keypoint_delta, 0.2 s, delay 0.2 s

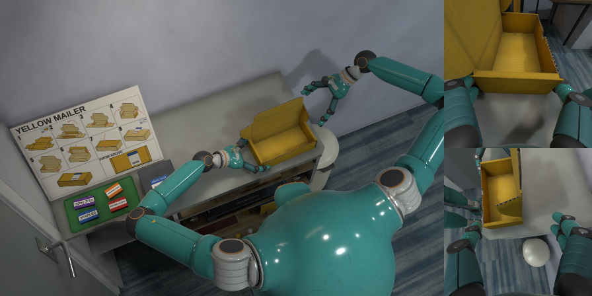R 271 1353 889, -61 77 -20, -30 1 95, 118, tips 0 -71 146, 12 64 147, -12 65 147. L 77 1454 758, 80 48 36, 40 0 -91, 104, tips 0 59 146, 12 -62 147, -12 -62 147. Base. Camera 2332, -3 88 47, 100 4 0

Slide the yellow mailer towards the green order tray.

R517515501498491486484492497t500499500i500506499m500506499 L500500500494500514506500486t500476501i500518502m500519502 B500500500
